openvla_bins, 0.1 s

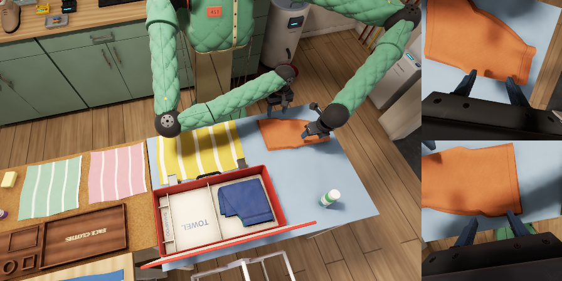R 312 -132 1141, 7 63 78, -97 21 -9, 63. L 447 -28 1071, -2 29 96, 97 -21 8, 63. Base. Camera 1836, -3 -49 -87

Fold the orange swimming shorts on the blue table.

133 131 129 127 128 128 145 122 130 130 128 128 128 146 128 128 128
